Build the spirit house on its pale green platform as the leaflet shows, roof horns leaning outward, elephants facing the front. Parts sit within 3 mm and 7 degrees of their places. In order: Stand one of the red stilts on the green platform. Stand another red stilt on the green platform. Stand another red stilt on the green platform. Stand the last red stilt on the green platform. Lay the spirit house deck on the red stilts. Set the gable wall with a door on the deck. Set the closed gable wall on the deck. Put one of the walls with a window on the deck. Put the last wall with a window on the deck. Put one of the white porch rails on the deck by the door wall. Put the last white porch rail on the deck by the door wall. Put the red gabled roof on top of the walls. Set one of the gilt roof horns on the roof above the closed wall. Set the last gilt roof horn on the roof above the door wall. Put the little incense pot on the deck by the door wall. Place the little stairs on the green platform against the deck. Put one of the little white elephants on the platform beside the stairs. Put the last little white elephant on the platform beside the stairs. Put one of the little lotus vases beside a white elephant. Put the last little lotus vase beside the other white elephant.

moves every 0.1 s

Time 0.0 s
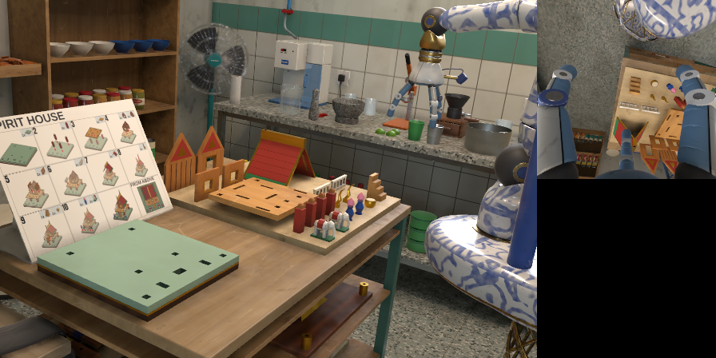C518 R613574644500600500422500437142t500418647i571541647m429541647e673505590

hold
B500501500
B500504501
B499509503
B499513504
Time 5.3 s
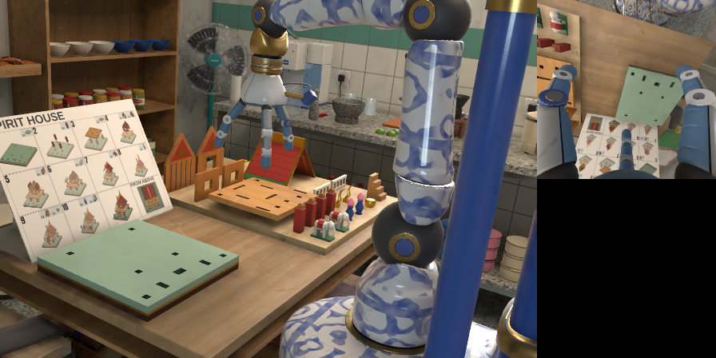C518 R505574529497600501423499436142t500418647i571541647m429541647e564504471

R523507558501519502500
R528508557501518502500e483504521
R532509555501517502500e489505524
R535510550501517502500e494505525
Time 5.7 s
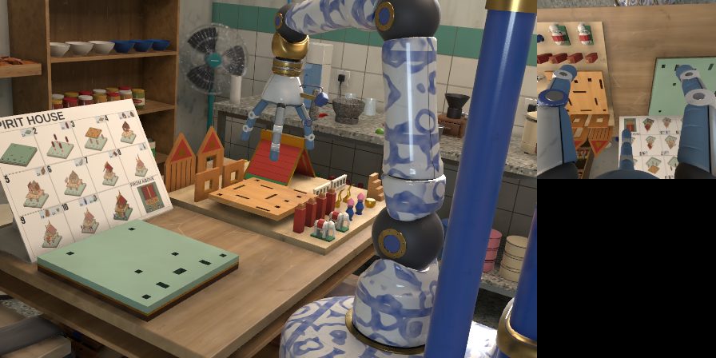C518 R516577553495600502409497458142t500418647i571541647m429541647e556506480

R535510543501515503500e497505523
R533509536501512502500e500505520
R529508528501510502500e502504516
R521506519501507501500e502503511
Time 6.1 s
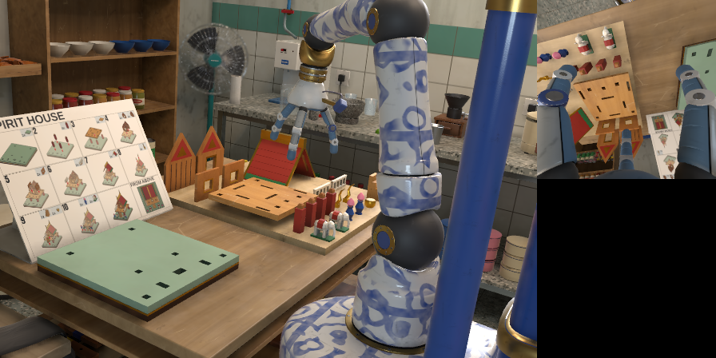C518 R528581568493600503404494474142t500418647i571541647m429541647e555508489

R512503510501504501500
R505501504
hold
hold
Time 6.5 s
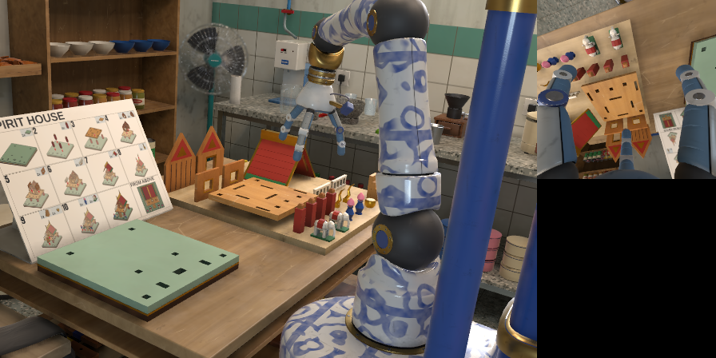C518 R532582572491600505402493479142t500418647i571541647m429541647e556508490

hold
hold
R500506500t500503500i498499500m502499500
R500513500t500508500i493496500m507496500
R500517500t500512500i490494500m510494500
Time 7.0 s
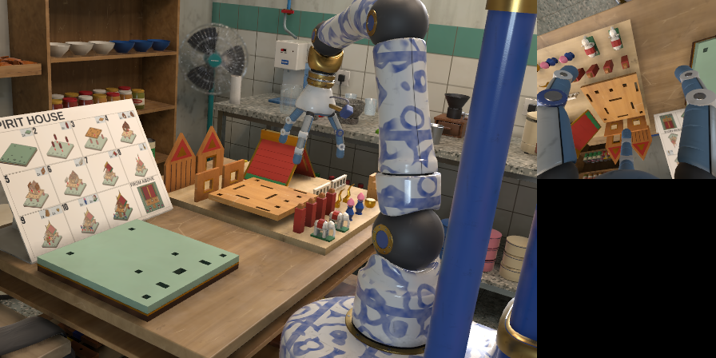C518 R532585572492600505402493479141t500422647i568539647m432539647e555509491

R500517500t500511500i491495500m509495500
R500517500t500508500i491495500m509495500
R500518500t500506500i491495500m509495500
R500517500t500505500i491495500m509495500
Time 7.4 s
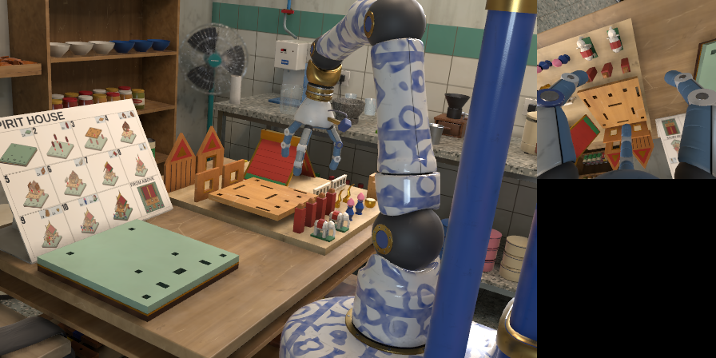C518 R532592572492600505402493479114t500434647i556532647m444532647e555509492

R500517500t500505500i491495500m509495500
R500517500t500506500i491495500m509495500
R500517500t500507500i491494500m509494500
R500517500t500508500i490494500m510494500
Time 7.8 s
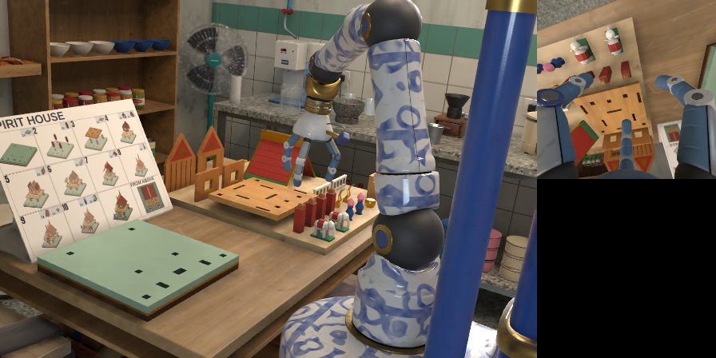C518 R532600572492600505402493479093t500441647i546526647m454526647e554510494

R500517499t500508500i490494500m510494500
R500516500t500508500i490494500m510494500
R500517500t500508500i489494500m511494500
R500517500t500509500i489494500m511494500
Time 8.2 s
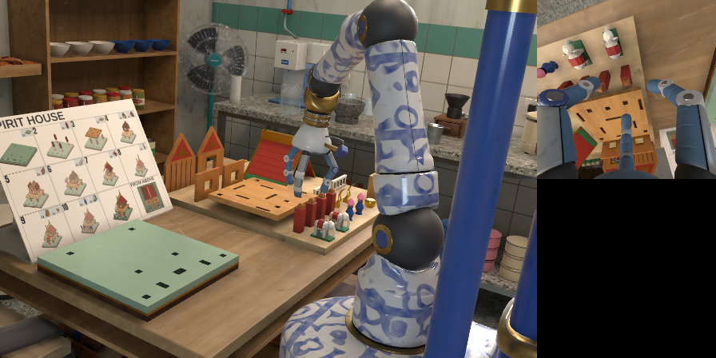C518 R532607572492600505402493479069t500451647i534519647m466519647e553511496

R500517500t500512500i489494500m511494500
R500516500t500512500i493496500m507496500
R499514500t500513499i494497499m505497499
R499510500t500513499i496498499m504498499
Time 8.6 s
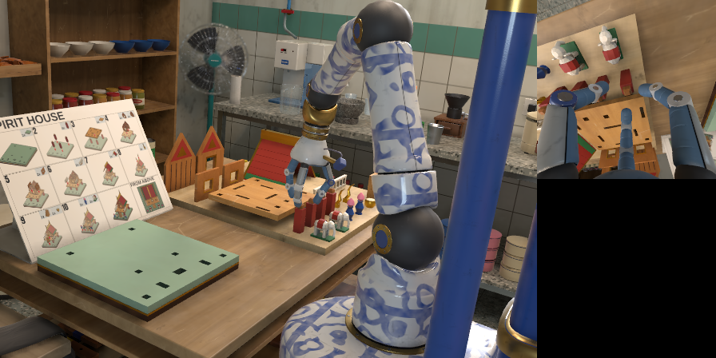C518 R532614572492600505402493479044t500465647i524514647m476514647e551512499

R500506500t500504499i494496498m507496498
Rt500511496i482489492m518489492
Rt500503500i500500501m501500500
Rt500506499i495497498m505497498
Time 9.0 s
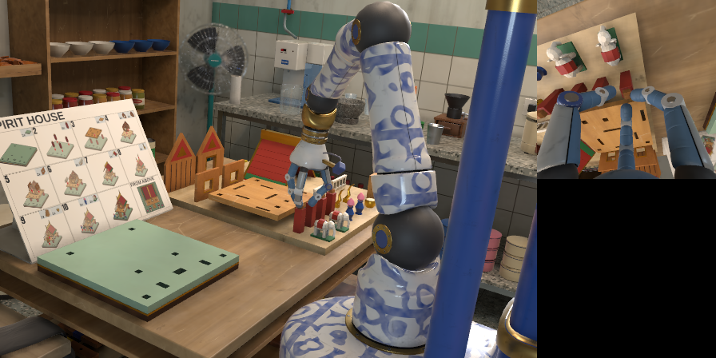C518 R532615572492600505402493479018t500476644i512507643m488507643e551513499

Rt500513496i489494494m511494494
R500500500t500499502i506503502m494503503
Rm491505504
Rt500492503
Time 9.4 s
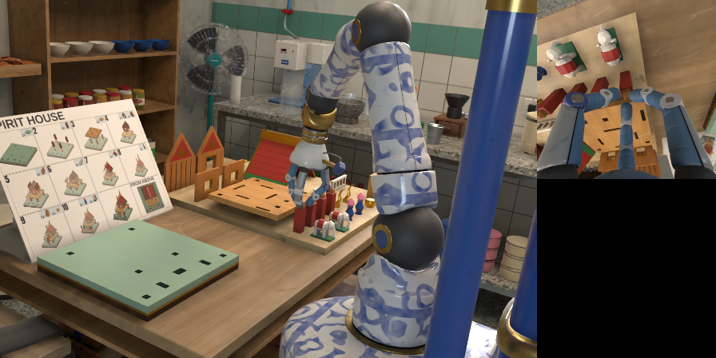C518 R532615572492600505402493479022t500478646i516509645m485509645e551513499

Rt500497501
R500500500
R501505499
R502510498500500499500
